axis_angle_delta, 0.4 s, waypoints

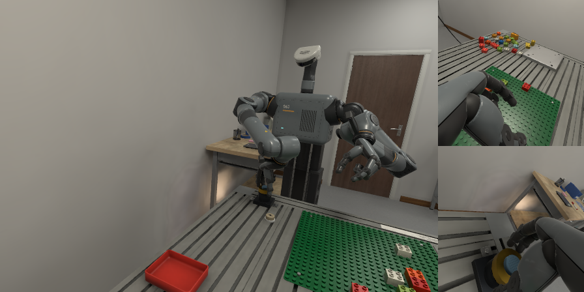R 495 19 65, -2 1 -100, -66 -75 0, 67, tips 17 5 124, 27 88 125, 6 89 125, -13 40 67. L 520 295 202, 51 -45 -73, -53 -84 14, 27, tips 16 -16 123, 26 -76 125, 6 -44 75, -13 -40 66. Base. Camera 1311 360 426, -79 -56 -23, -59 81 6

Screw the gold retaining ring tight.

right position: 0.1 -0.2 -0.1; rotation: 0.00 -0.02 1.00 49.5; gripper: 6.7; thumb: 0.0 0.0 0.0; index: 0.0 0.0 0.0; middle: 0.0 0.0 0.0; ring: 0.0 0.0 0.0
left position: 0.0 0.0 0.0; gripper: 2.8; thumb: 0.0 0.0 0.0; index: 0.0 -0.1 0.1; middle: 0.0 0.0 0.0; ring: 0.0 0.0 0.0
base: 0.0 0.0 0.0
